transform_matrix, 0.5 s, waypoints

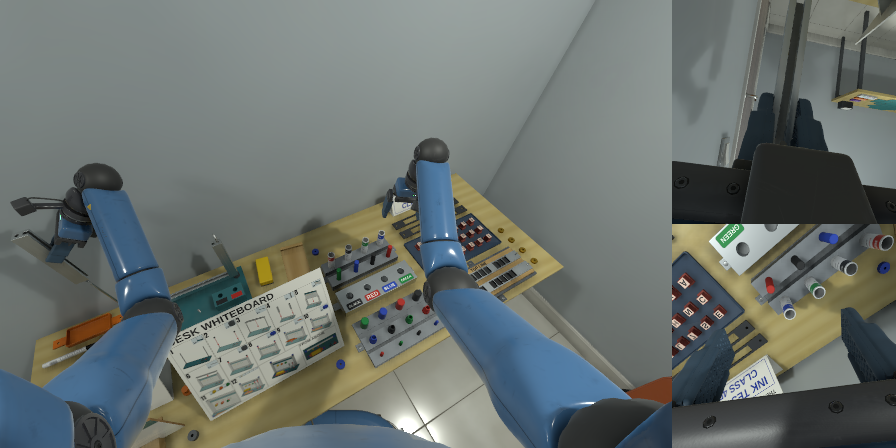R 659 -196 312, 4 12 -99, -2 99 12, 94. L 461 639 403, -37 67 -65, -88 -48 0, 20. Base. Head 0 52. Camera 106 1 957, 62 0 -78, 0 -100 0
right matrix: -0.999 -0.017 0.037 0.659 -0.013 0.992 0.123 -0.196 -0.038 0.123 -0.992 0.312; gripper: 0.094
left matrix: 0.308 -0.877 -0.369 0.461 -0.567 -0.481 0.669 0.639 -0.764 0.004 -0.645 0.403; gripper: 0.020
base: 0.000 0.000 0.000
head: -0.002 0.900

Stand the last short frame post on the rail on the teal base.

right matrix: -0.999 -0.017 0.037 0.659 -0.013 0.992 0.124 -0.197 -0.038 0.123 -0.992 0.312
left matrix: 0.299 -0.889 -0.346 0.469 -0.582 -0.458 0.672 0.639 -0.756 0.000 -0.654 0.384; gripper: 0.010
head: 0.000 0.902
